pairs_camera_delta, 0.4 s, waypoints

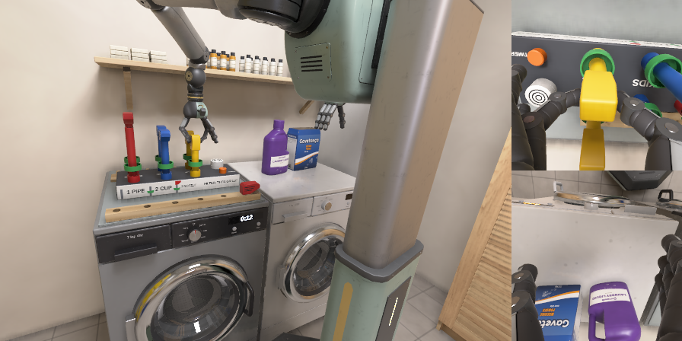R 330 -195 1044, -6 95 30, -80 13 -58, 126, tips 0 -75 145, 23 74 147, 0 74 147, -23 74 147. L -241 -125 966, -8 94 32, -89 8 -45, 27, tips 0 25 144, 23 -78 145, 0 -20 146, -23 -82 144. Base. Camera 409, 6 -95 -30

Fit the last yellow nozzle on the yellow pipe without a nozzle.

R: position x=+0 y=+0 z=+0 rotation rx=+0.0 ry=+0.0 rz=-0.1 index index_x=+0 index_y=+0 index_z=+0 middle middle_x=+0 middle_y=+0 middle_z=+0 ring ring_x=+0 ring_y=+0 ring_z=+0 | L: position x=+1 y=+2 z=+0 rotation rx=-0.1 ry=-0.2 rz=+0.0 grip=+2 thumb thumb_x=+0 thumb_y=+1 thumb_z=+0 index index_x=+0 index_y=+0 index_z=+0 middle middle_x=+0 middle_y=-1 middle_z=+0 ring ring_x=+0 ring_y=+0 ring_z=+0 | base forward=+0 left=+0 turn_left=+0.0
